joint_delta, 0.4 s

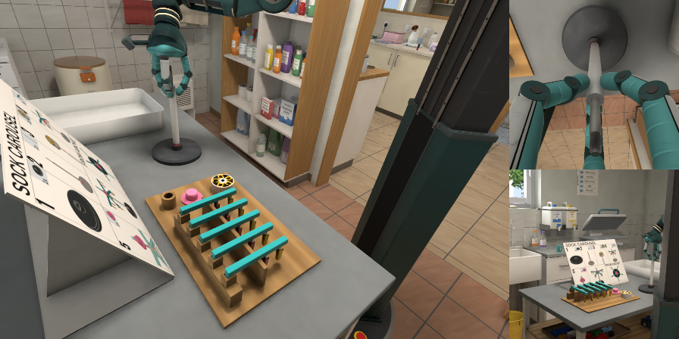R joints 9 52 42 40 -101 82, 620 -17 197, 0 0 -100, 8 -100 0, 15, tips 0 -14 153, 14 8 153, -15 9 153. Torso joints 838. Base. Camera 378 701 449, -1 -83 -56, -99 -5 9

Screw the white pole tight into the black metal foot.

R490369762434675935485t500514492i484491490m517490490 B500500500
